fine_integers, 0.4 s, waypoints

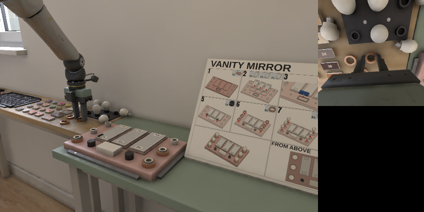R 288 540 737, 0 0 -100, 77 -64 1, 34. Base. Camera 489 -390 1061, 12 95 -30, 99 -13 -1
28806,53997,73674,28419,13291,47,3449,0,0,0

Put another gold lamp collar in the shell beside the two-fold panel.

30429,50256,78078,28466,13313,-39,2458,-8,1,-1
